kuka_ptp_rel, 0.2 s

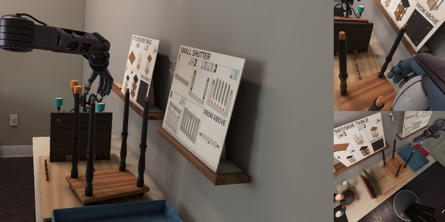R joints 97 60 -101 95 117 -56 -10, 493 -190 453, -29 17 -94, 73 68 -9, 63, tips 12 3 104, 18 78 105, 3 78 105, -10 75 102, -23 76 91. Torso joints 901. Base. Camera 271 -1473 707, 36 91 -23, 93 -35 9

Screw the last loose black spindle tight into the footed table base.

PTP_REL {A1 -0.42, A2 -0.82, A3 -0.67, A4 -2.93, A5 3.85, A6 -1.41, A7 -0.03}
GRIP(51.9)
SET_thumb({thumb_x 0.0, thumb_y 3.5, thumb_z -0.3})
SET_index({index_x 0.0, index_y -3.9, index_z -0.2})
SET_middle({middle_x 0.0, middle_y -1.7, middle_z 0.0})
SET_ring({ring_x 0.0, ring_y -4.2, ring_z 0.0})
SET_little({little_x 0.0, little_y -4.0, little_z 0.1})
SET_torso({t1 1.3})
